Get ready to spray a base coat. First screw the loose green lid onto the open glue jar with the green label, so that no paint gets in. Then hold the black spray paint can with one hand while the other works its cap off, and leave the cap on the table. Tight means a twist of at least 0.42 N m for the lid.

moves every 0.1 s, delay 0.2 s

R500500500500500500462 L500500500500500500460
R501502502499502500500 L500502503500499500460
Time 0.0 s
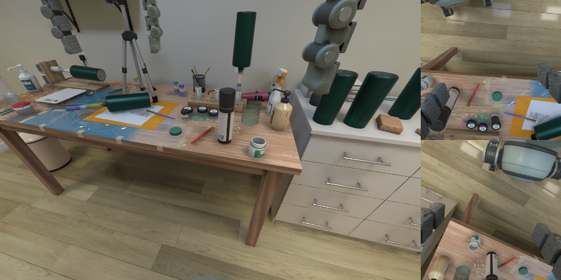C537 R539514285500600500400500495116e613467244 L463513324501600500400501495116e401468267

R502505504497505500500 L500506507500497501460
R504511510495510500500 L501514516500493501500
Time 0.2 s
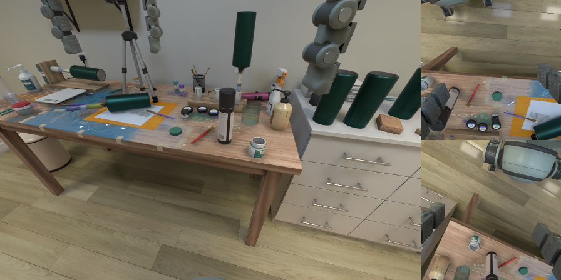C537 R539514285500600500400500496116e613467244 L463513324501600500400501495116e401468267

R507518515492515501500 L502521525500488500460
R510524521488521502500 L502528534500484500467e513505519
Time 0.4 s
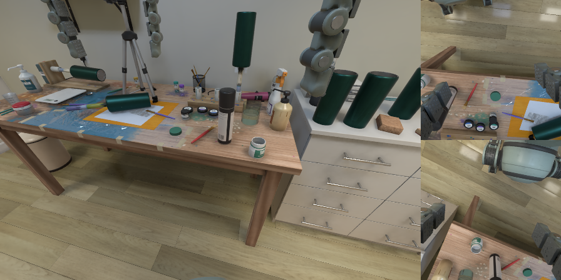C537 R540516286500600497400500501113e613467245 L463515327500600500400500492107e402468268

R512529525486525503500 L503533540501482500500e516506522
R512531527485527505500 L503536543501481500500e515513528
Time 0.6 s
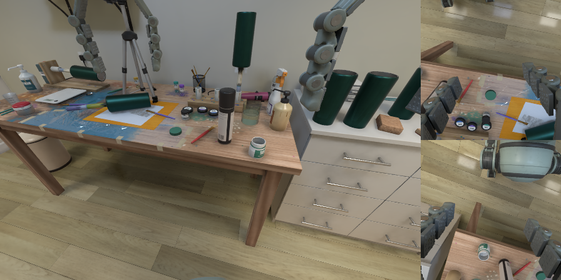C537 R542521290498599490401499514090e613467248 L463520333500600499402500481080e404469272

R512531527486528506500 L502537544501480500500e513521532
R512532528487528508500 L503537545501480500500
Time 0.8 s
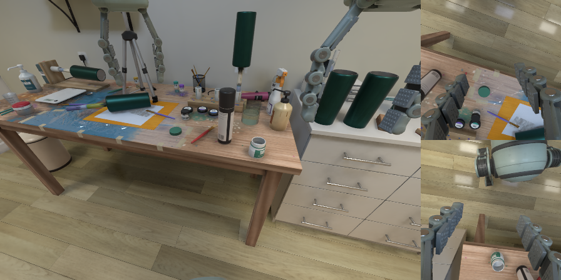C537 R544527296492597479406500534078e613469252 L464528342500600499405500467068e408470277

R512532528488528509500 L503536544501480500500
R512531528489528510500 L503537543501480500500e517528531
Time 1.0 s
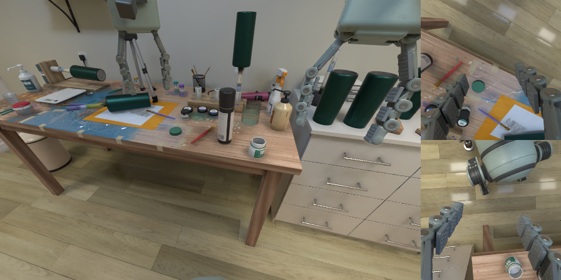C537 R547534302482594471416500554078e615472256 L465537352500600499412500453068e411474284

R511530528490528512500 L503538543502480500500
R511531528492529513500 L503540542502481500500
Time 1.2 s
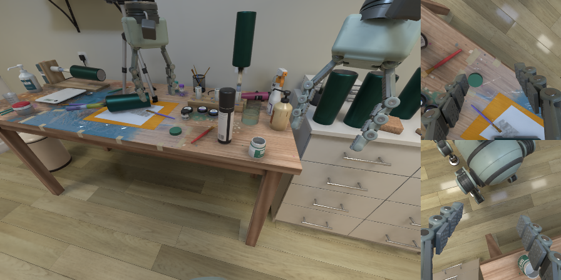C537 R550542308468589468429500571078e619478259 L465544361500600499420499440068e415479291

R512531529494528513500 L503540540501482500500
R512530529495528514500 L502541534501484500500
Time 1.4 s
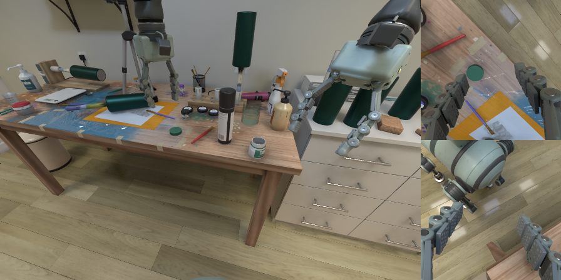C537 R552548315452583470447500585078e623484260 L466553371500600499430499429068e420486298

R512531530496528515500 L502539528502487500500
R510530529498528516500 L502531520502491500500
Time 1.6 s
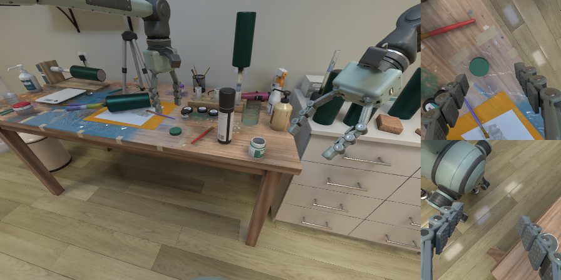C537 R555555321438576478466500594078e628492260 L466562379500600499440499420068e426493304

R508529528500528516500 L501521512501495500500
R505528526502529515500 L501510506501498500500
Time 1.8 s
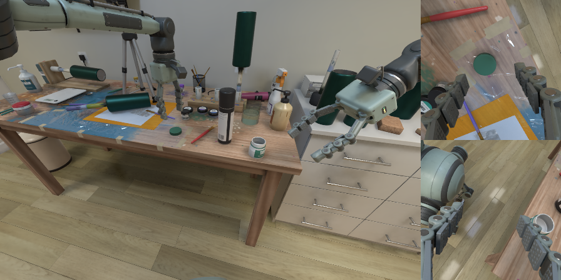C537 R557562328426567490487500599078e633500257 L467571385500600499447499415068e430500308

R502527524503529515500 L500503502501499500500
R497524520505526514500
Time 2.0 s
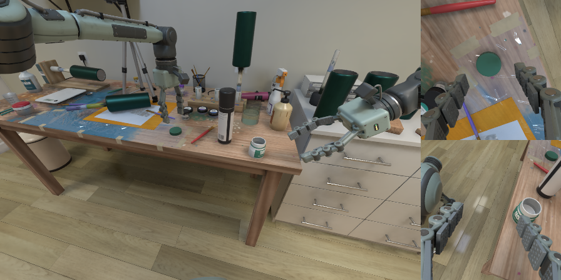C537 R559569334418557507509500600078e637510253 L467575387500600499450499413068e432504309

R493520516505524512500
R491513512505519509500
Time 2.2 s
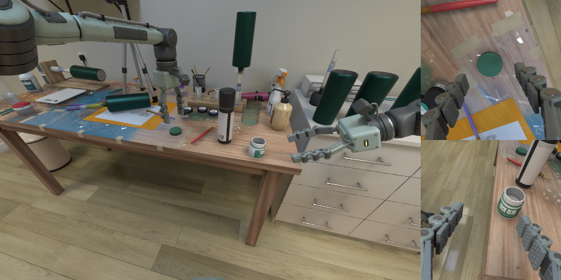C537 R559575339416547527530501595078e640520248 L467575387500600500450500413068e433505310

R493507507504512506500
R496503503503506503500
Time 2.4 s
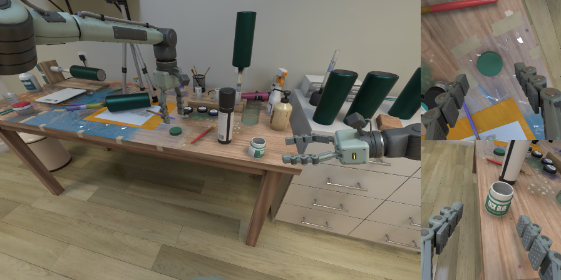C537 R558579342418539542546501589078e641530242 L467575387500600500450500413068e432505310

R498501501
hold
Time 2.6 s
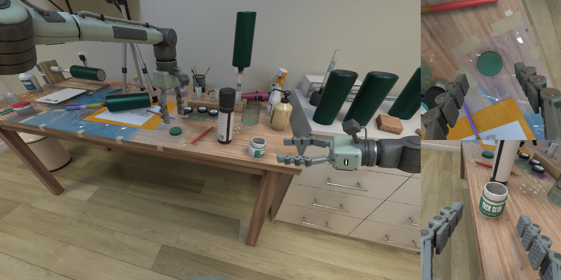C537 R557581343420535549553501585078e642534240 L467575387500600500450500413068e432505310

hold
R499500500 L500501500
